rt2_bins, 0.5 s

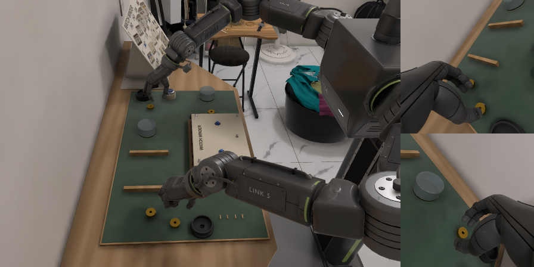R 629 -236 893, -1 3 -100, 96 27 0, 29, tips 13 20 104, 20 62 105, 5 62 105, -8 34 55, -18 33 50. L 557 229 907, -1 -3 -100, -91 41 0, 35, tips 13 -16 104, 20 -63 105, 5 -64 105, -8 -34 55, -18 -33 50. Base. Camera 552 685 1539, -6 -74 -67, -100 6 3

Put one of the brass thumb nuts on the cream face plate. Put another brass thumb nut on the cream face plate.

0 141 124 112 124 127 138 141 128 128 128 128 129 128 128 128 128 128 128 128 128 128 128 132 133 106 132 129 116 138 128 129 128 128 127 128 128 127 128 128 128 128 128 128 129 128 128 128
